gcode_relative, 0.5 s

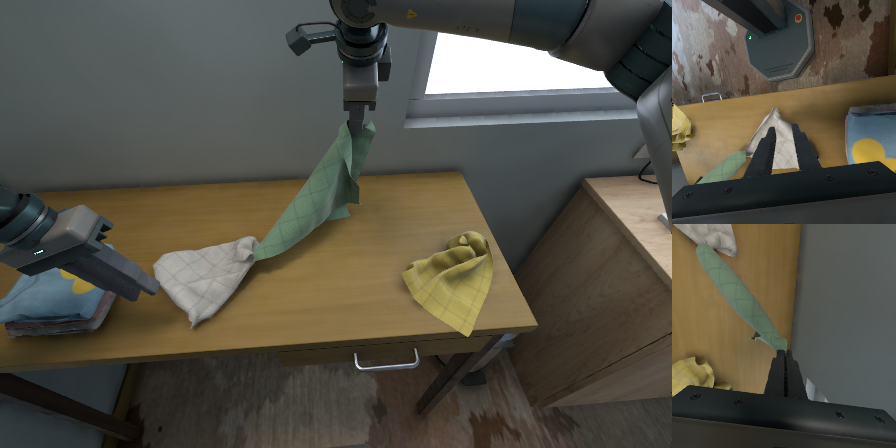R 673 -86 1082, 37 -5 -93, 92 -8 37, 2. L 431 292 945, -1 -38 -93, 0 93 -38, 30. Base. Head -5 49. Camera 133 -5 1422, 65 -5 -75, -8 -100 0

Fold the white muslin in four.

T1 G91 G1 X20.1 Y-24.9 Z-60.8 A-3.4 B1.3 C1.8 S0.0
